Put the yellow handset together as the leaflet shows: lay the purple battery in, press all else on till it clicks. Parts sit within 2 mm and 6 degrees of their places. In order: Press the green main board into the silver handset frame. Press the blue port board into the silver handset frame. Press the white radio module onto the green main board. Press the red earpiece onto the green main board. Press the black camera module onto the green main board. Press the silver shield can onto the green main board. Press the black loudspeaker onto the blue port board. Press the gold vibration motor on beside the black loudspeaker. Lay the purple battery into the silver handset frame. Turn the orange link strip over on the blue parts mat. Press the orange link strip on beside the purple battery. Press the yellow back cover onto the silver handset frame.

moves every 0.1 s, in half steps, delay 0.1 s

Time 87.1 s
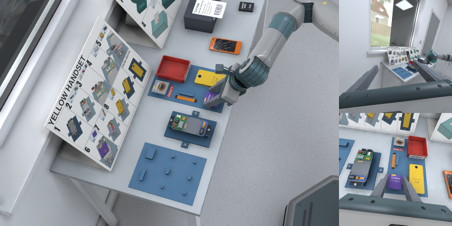C561 R504845448450585518534500594050e588796504 L499779274449507586582473551128e582844224

R468446448500498500500
R452456424e417478443
R441468405500498500500
R438482402
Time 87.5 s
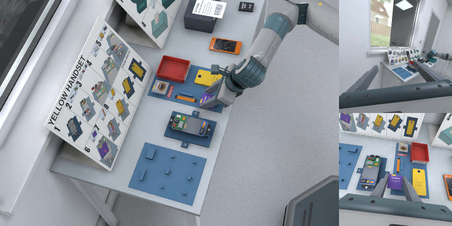C561 R500837441450585518533500594050e580792499 L500779274449507586582473551128e582844224

R443494408499498502500
R455504427
R468510448499496502500
R480512467
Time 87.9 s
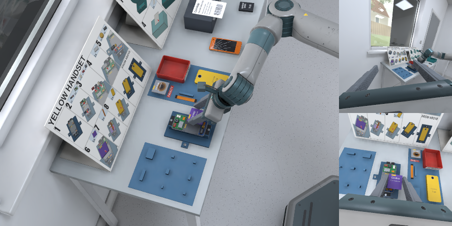C561 R490836426450585518533500594050e566792487 L499779274449507586582473551128e582844224

R490512481
R496510492
hold
hold
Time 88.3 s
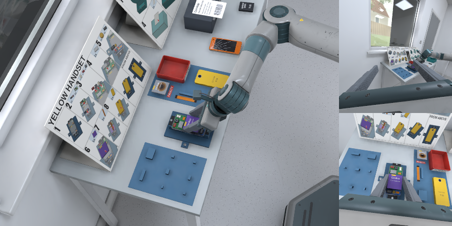C561 R487838422449585517532500595050e563793483 L499779274449507586582473551128e582844224

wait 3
R501500503
R501502503
R501504503
R504504501
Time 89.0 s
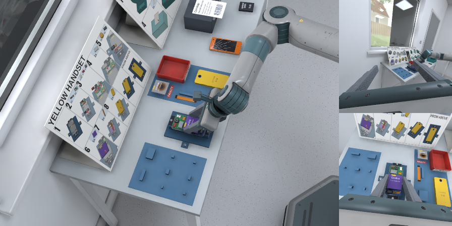C561 R487839422449585517531500595050e563794483 L499779274449507586582473551128e582844224

R504504501
R504504501
R502506501
hold
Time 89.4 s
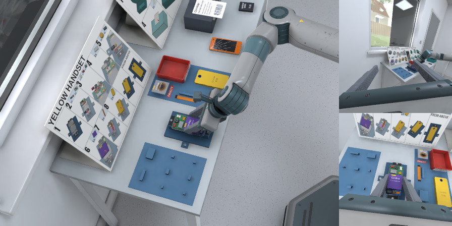C561 R487840422449585517531500595050e563794483 L499779274449507586582473551128e582844224

hold
R502502501500500500510
R502502501500500500507
R502500501
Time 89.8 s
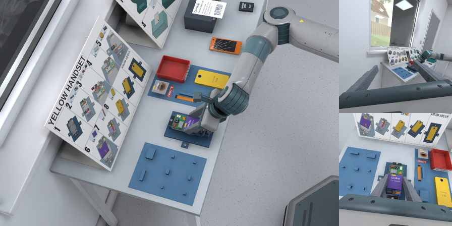C561 R487840422449585517532500595060e563795483 L500779274449507586582473551128e582844224

hold
R502496501
R502488501
R501480503
R504480501
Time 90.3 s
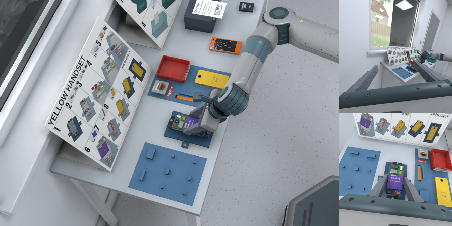C561 R487839422449585517532500595057e563794483 L499779274449507586582473551128e582844224

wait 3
R501498503
hold
hold
R500492504501488503529
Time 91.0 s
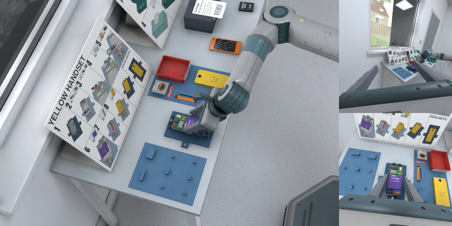C561 R487838422449585517531500595057e563793483 L499779274449507586582473551128e582844224

R500488506502476507500
R498484516501462509500
R499484525500456511500
R497488531500452511500e566490568
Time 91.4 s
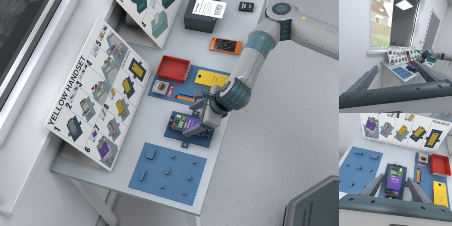C561 R487836422446583512521500598086e566793487 L499779274449507586582473551128e582844224

R497490535500452513500
R497492537500452513500
R496494539498452512500
R496496539498450512500
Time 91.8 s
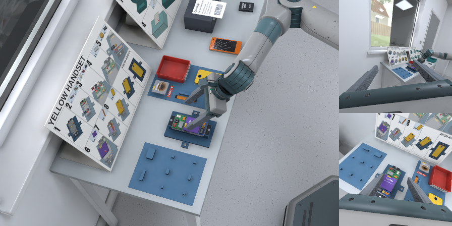C561 R486835428439579494491500600086e580791500 L499779274449507586582473551128e582844224

R495500541496450511500
R498502540496450511500
R498502540495452513500
R498502540493452512500
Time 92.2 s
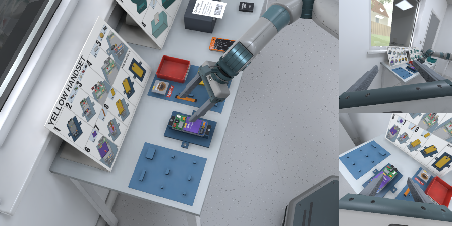C561 R485835434439576478466500594086e589791506 L499779274449507586582473551128e582844224

R497504542493452512500
R497506542494452511500
R496508539492452510500
R496510539492452510500
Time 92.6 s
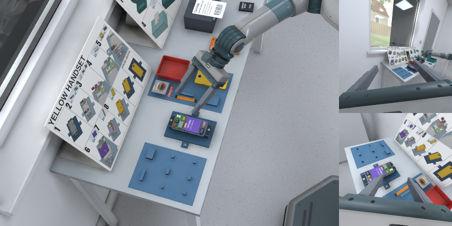C561 R484836441444570457439500579086e598792510 L500779274449507586582473551128e582844224

R497512537492450510500
R500518534490450509500
R499518532490450509500
R501522526489452507500
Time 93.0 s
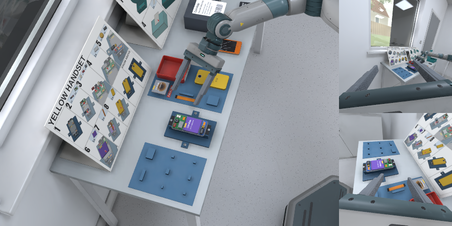C561 R483839447453566441422500562086e597796509 L500779274449507586582473551128e582844224

R502520518491452507500
R503518510492460505500
R503514503494468504500
R504508501495478502500
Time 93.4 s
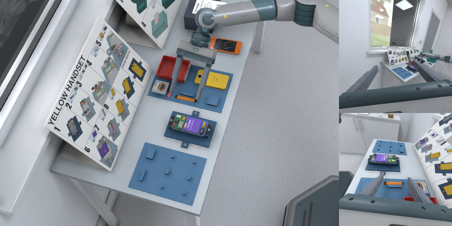C561 R483842451469561427408500539086e589802503 L499779274449507586582473551128e582844224

R504504500497486501500
hold
hold
hold
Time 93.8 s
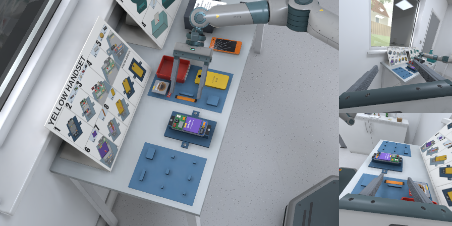C561 R483844451476559422404500529086e585803500 L499779274449507586582473551128e582844224

R502508501
R503514499
R503520499
R503518499
R502514501
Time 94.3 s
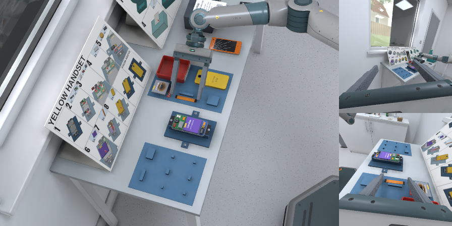C561 R484845451476559423404500529086e585804500 L499779274449507586582473551128e582844224

R502510501
hold
hold
hold
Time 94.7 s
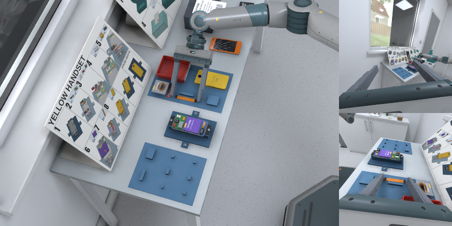C561 R483848451476559423404500529086e585805499 L499779274449507586582473551128e582844224

hold
R503498499
R503498497
hold
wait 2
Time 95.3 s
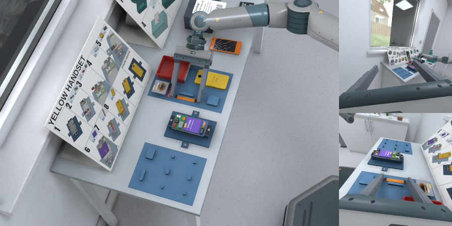C561 R484848450476559423404500529086e585805499 L499779274449507586582473551128e582844224

R502498501500500500492
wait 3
R502498501499500502496
hold
R502498501500500500490
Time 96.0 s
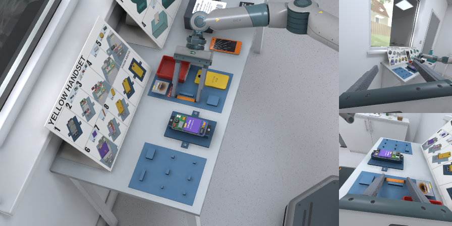C561 R484848450476559423404500529078e585805499 L499779274449507586582473551128e582844224

R502492501500500500490
R503486499500500500490
R503478499
R502472501502500501500
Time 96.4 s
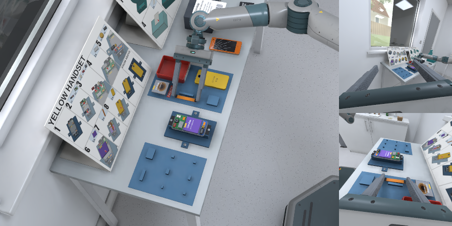C561 R484847450476559423404500529077e585805499 L499779274449507586582473551128e582844224

R502474501511500498500
R504480500524500494500
R508486495534500489500
R513488494542500486500
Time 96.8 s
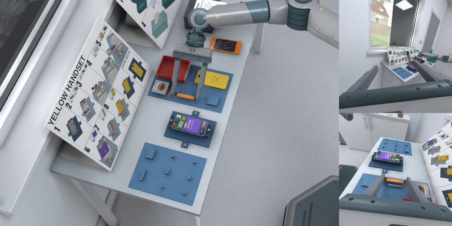C561 R484843450478567429404500530077e584799501 L499779274449507586582473551128e582844224

R517490494544500486500e476432502
R520490497546500485500e475434497
R522492498545500487500
R523492496545500487500
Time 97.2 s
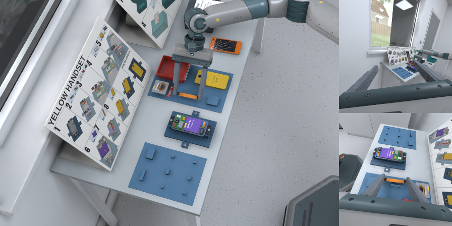C561 R486842449483582446404500530077e582791501 L499779274449507586582473551128e582844224

R525494496545500487500
R525494496544500485500
R525496496544500485500
R525498496544500485500
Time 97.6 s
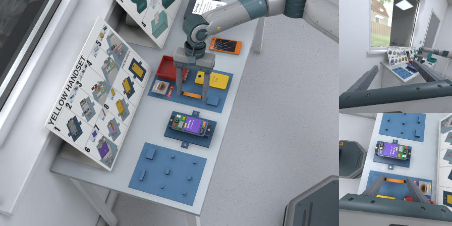C561 R490841448490594468405500530077e578783499 L499779274449507586582473551128e582844224

R525498496546500485500
R525500496546500485500
R525500496545500487500
R527500497545500487500
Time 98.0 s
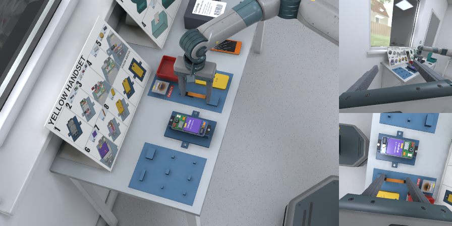C561 R494842448498600493405500530077e571776494 L499779274449507586582473551128e582844224

R527500497545498487500
R526500499544500485500
R526502499544500485500
R526502499544500485500e448470434
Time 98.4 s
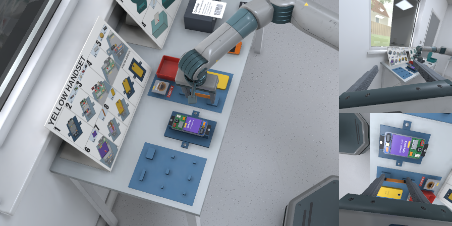C561 R498842447507597522405500530077e561771484 L499779274449507586582473551128e582844224

R526504499545500487500e449460430
R528504500545500487500e450452423
R528504500545500487500e450458417
R527504502544500486500e450462411
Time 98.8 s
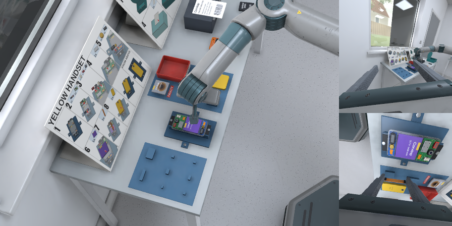C561 R502843447513589543405500530077e555766475 L499779274449507586582473551128e582844225

R525506501544500485500e452470405
R525508501544500486500e454478401
R521510501545500487500e455494398
R518510503544500486500e460508402
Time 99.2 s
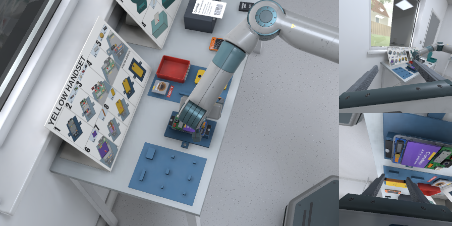C561 R505845447520574564405500530077e548760461 L499779274449507586582473551128e582844224

R512510502538500489500
R507508503529500492500
R504508501517500496500
R503508503
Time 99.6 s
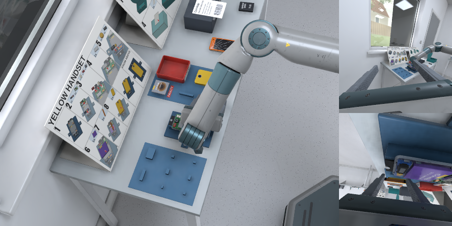C561 R507846447525558578405500530077e542762447 L499779274449507586582473551128e582844224

hold
R504506501
R502502501
hold
